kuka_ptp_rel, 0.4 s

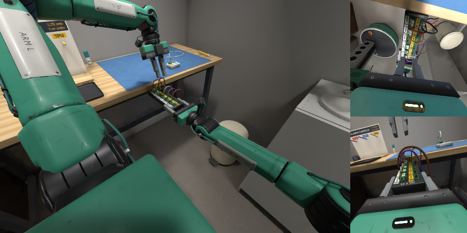R joints 74 -20 -97 69 -106 -8 3, 440 482 819, -2 100 2, 100 2 0, 70. L joints 4 127 -17 95 -31 80 -100, 437 558 941, 0 -37 -93, 100 2 0, 21. Torso joints 411. Camera 108 68 1210, 48 57 -66, 77 -64 0

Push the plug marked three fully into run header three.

R: PTP_REL {A1 0.19, A2 -1.95, A3 -2.01, A4 -3.12, A5 -2.56, A6 -2.05, A7 3.82}
R: GRIP(59.9)
L: PTP_REL {A1 -7.71, A2 -3.43, A3 2.66, A4 -14.44, A5 -0.84, A6 5.80, A7 -8.11}
SET_torso({t1 -1.4})
